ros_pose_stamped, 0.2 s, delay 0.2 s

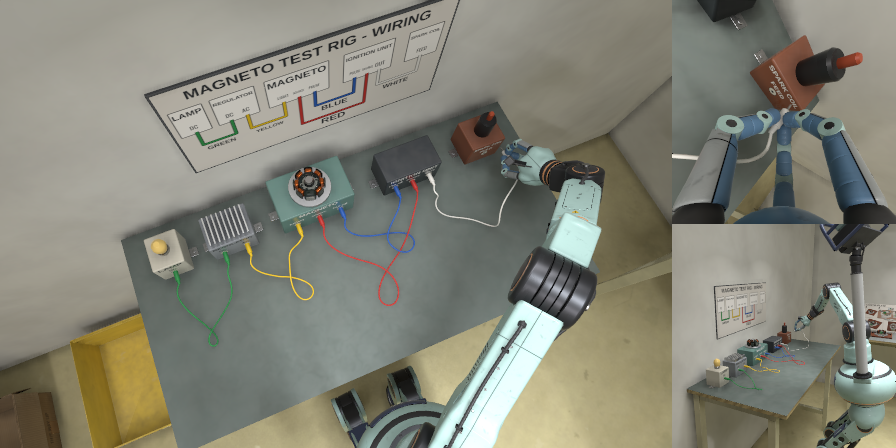R 513 -506 947, 70 1 -71, 36 -87 34, 6, tips 0 -13 146, 6 4 144, -11 7 146. Base. Camera 179 115 2003, 29 -13 -95, -38 -93 1
pose: {position: {x: 0.5128, y: -0.5063, z: 0.9467}, orientation: {x: 0.894, y: 0.239, z: 0.368, w: 0.093}}
gripper: {position: 0.0062}
thumb: {thumb_x: 0.0000, thumb_y: -0.0135, thumb_z: 0.1461}
index: {index_x: 0.0061, index_y: 0.0036, index_z: 0.1442}
middle: {middle_x: -0.0110, middle_y: 0.0065, middle_z: 0.1464}
base: {forward: 0.0000, left: 0.0000, turn_left: 0.000}

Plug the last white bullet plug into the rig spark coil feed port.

pose: {position: {x: 0.5290, y: -0.5179, z: 0.9453}, orientation: {x: 0.893, y: 0.239, z: 0.369, w: 0.096}}
gripper: {position: 0.0000}
thumb: {thumb_x: 0.0000, thumb_y: -0.0101, thumb_z: 0.1445}
index: {index_x: 0.0064, index_y: 0.0031, index_z: 0.1441}
middle: {middle_x: -0.0090, middle_y: 0.0025, middle_z: 0.1444}
base: {forward: -0.0001, left: 0.0000, turn_left: 0.000}
